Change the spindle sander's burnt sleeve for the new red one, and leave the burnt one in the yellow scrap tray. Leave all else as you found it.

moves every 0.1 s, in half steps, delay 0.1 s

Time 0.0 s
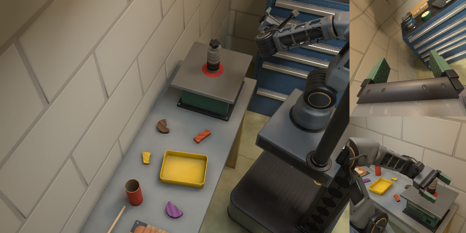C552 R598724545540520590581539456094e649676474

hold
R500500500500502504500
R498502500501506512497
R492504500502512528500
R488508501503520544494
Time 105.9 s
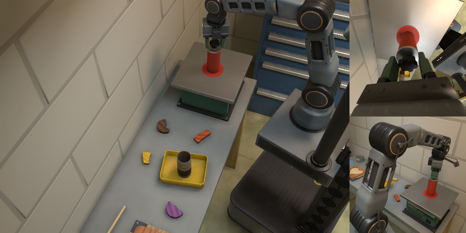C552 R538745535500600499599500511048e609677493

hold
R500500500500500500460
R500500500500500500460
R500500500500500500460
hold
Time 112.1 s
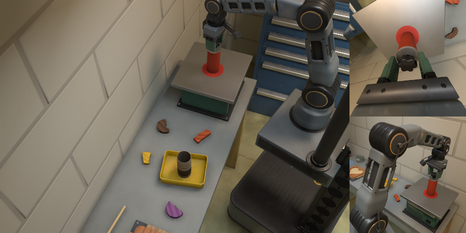C552 R537745535501600499453500412048e609677493

R500500500500402500500
R500500498500402500500
R500500500500400500500
R500500500500400500500
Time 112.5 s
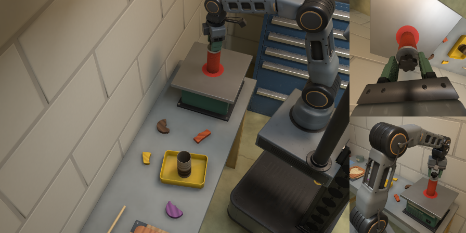C552 R537745535501600499527499404048e608677494

R500500500500418502500
R500500500500456502500
hold
hold
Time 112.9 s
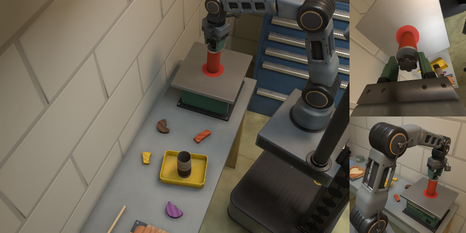C552 R537745535500600499569499427048e609677493

R500500500500500500460
R500500500500500500460
R500500500500500500460
hold
hold
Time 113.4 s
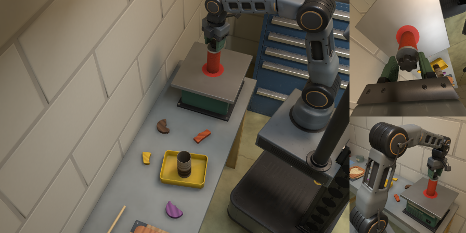C552 R537745535500600499569499427044e609677493

R500498500500502500461
hold
hold
R500498500500516500500
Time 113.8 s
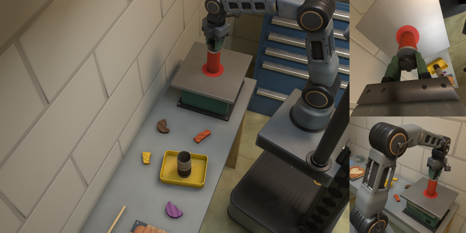C552 R537745535500600499568499427036e609677493

R500500500500558500500
R500500500500592498500
R500500500500604498500
R500500500500606498500
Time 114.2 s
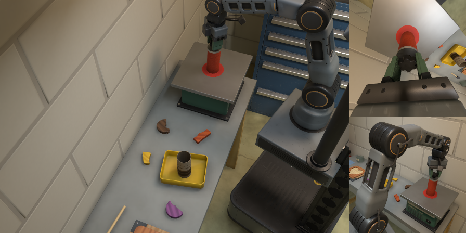C552 R537745535500600499526499403036e609677493

R500500500500606498500
R500500500500604500500
R500500500500606500500
R500500500498606500500
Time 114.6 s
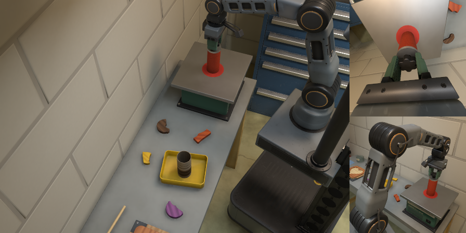C552 R537745535500600500448500415036e609677493

R500500500498606500500
R500500500498606500500
R500500500498606500500
R500500500498606500500
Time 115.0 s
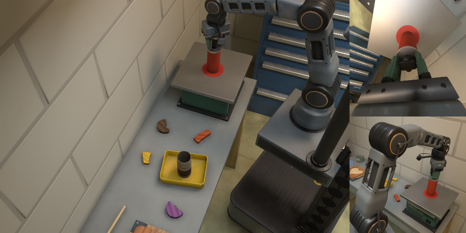C552 R538745535501600500402501479036e609677493

R500500500498606500500
R500500500498606500500
R500500500498606502500
R500500500498594502500
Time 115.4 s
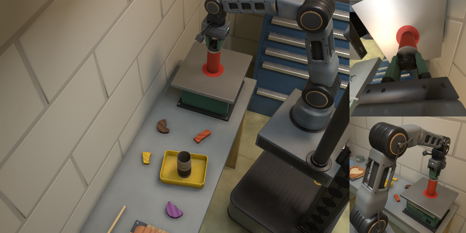C552 R538745535501600500417501556036e609677493

R498498500500568502500
R498498500500546502500
R498498500500538502500
R498498500500536502500
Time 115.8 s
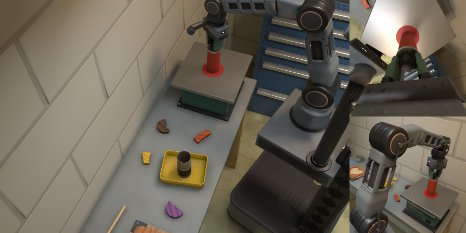C552 R538745535501600500453501588036e608677493

R498498500500536502500
R498498500500536502500
R498498500500536502500
R498498500500532502500
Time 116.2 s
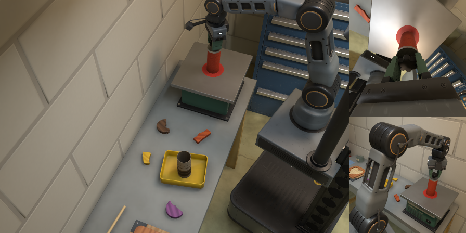C552 R538745535501600500478501598036e609677493

R498498500500520502500
hold
hold
R498498500500504500520
hold
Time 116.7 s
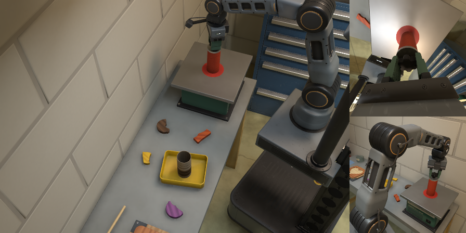C552 R538745535501600500488501599036e609677493

hold
hold
hold
R502502500500500500500
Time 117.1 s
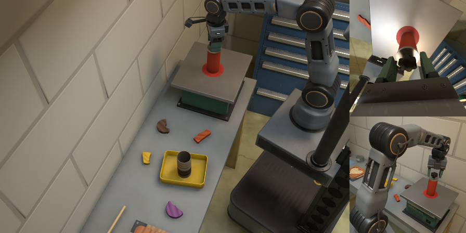C552 R537745535501600500490501599056e608677493

R502498500500500500504
R500488500
R500474500500500500510
R502458500
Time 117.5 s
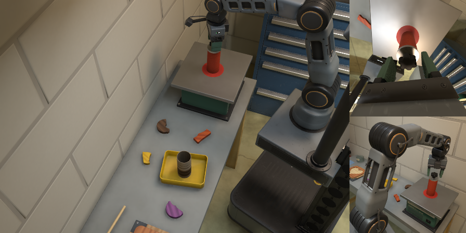C552 R537743535501600500490501599064e609677493

R510442495502500504511
R523434487507500512500
R537432478511500519506
R548440471513500525500
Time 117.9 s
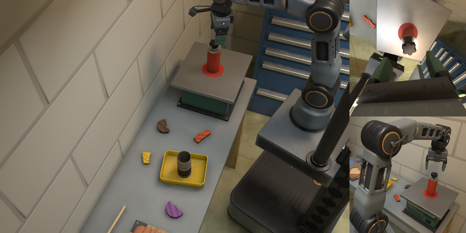C552 R541731533495600503490496599084e614675490

R550448471515500525504
R545458475513500523500
R533468482509500518500
R521478489507500510500
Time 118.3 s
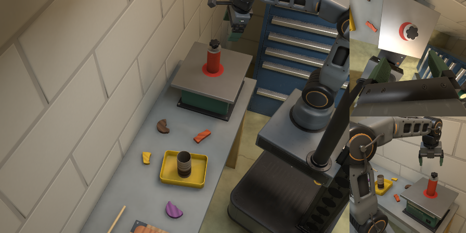C552 R551720527476596514492484598089e634673479

R512488493504500506500
hold
hold
hold
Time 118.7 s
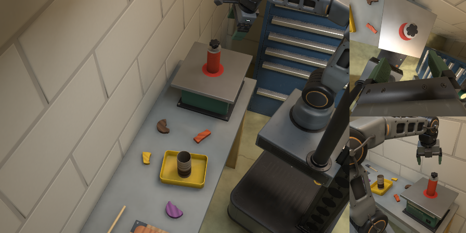C552 R553718526472595516492481598089e640674475

R500500500
hold
hold
hold
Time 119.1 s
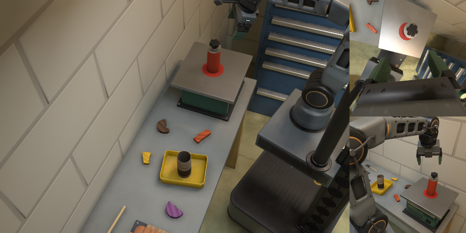C552 R553718526473595516492481598089e640674475

hold
hold
hold
hold
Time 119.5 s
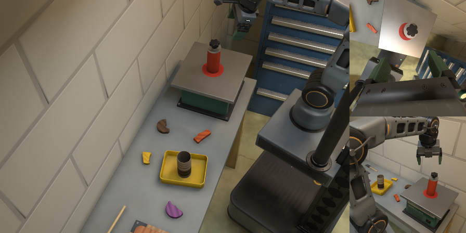C552 R553718526473595516492481598089e640674475

done
